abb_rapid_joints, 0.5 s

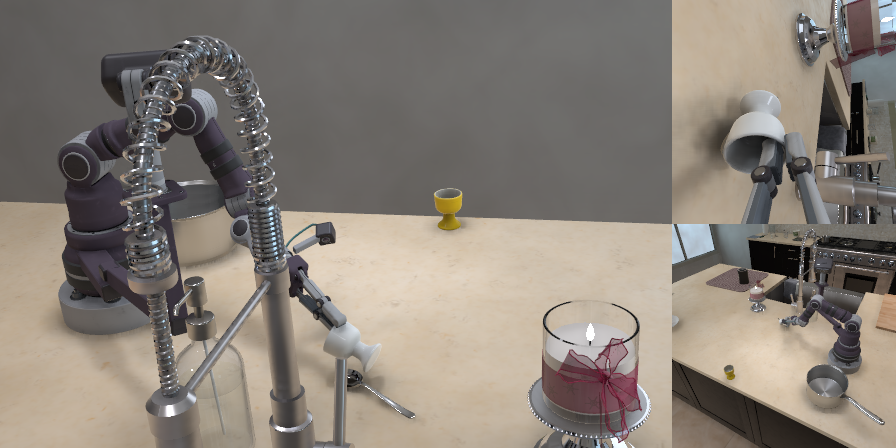R joints 42 62 -6 100 35 -36 132, 195 -373 82, 19 -89 -41, 9 -40 91, 4. Camera -255 -1300 671, 41 82 -40, 87 -48 -9
MoveAbsJ [41.7,62.3,-5.6,99.6,35.2,-35.6,131.9], vmax, fine, tool0;
g_MoveTo 3.7;

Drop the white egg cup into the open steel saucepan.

MoveAbsJ [28.7,26.8,-3.2,123.1,37.0,-13.7,110.6], vmax, fine, tool0;
g_MoveTo 0.0;
